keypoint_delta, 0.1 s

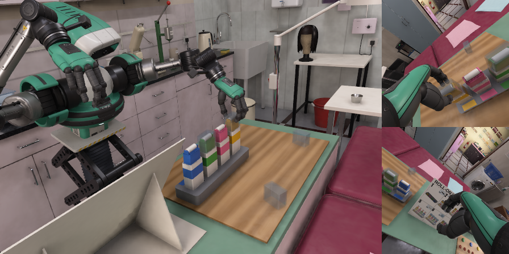R -257 187 640, 1 100 -1, 79 -1 -61, 38, tips 15 20 125, 24 73 125, 6 73 126, -10 41 66, -21 39 59. L 110 369 893, 1 100 0, -78 1 62, 28, tips 15 -26 124, 23 -69 125, 6 -70 125, -10 -43 56, -22 -42 51. Base. Camera 546, -3 40 91, 100 9 0

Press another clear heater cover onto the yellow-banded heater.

R500500500503501497496501503t500500500m500500500r500500500l500499501 L499506500512500491489500510t502485496i499507499m500507498r500500500l501501500 B500500500
